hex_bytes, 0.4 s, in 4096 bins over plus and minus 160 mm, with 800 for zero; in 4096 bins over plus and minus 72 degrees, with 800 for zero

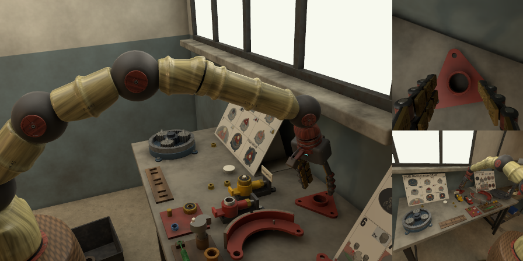R 319 555 830, 27 94 23, 66 -1 -76, 64. Camera 1432, -3 39 92, 100 8 0

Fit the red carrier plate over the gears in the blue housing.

7E781D9A98067F580284C
